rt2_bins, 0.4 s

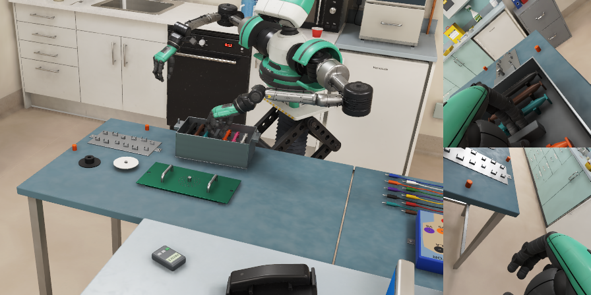R 449 -330 972, -1 0 -100, 97 26 0, 25, tips 15 27 125, 24 67 126, 6 66 125, -10 40 66, -21 39 60. L 459 200 942, 12 -12 -98, -74 65 -17, 11, tips 15 -34 125, 24 -60 126, 6 -60 126, -10 -43 56, -22 -42 51. Base. Camera 1292 1725 1750, -44 -78 -45, -88 46 6

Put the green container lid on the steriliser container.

0 128 128 128 128 128 128 189 128 128 128 128 128 128 128 128 128 128 128 128 128 128 128 152 124 153 132 124 97 216 128 129 128 128 126 128 128 127 128 128 129 131 127 128 129 128 128 128
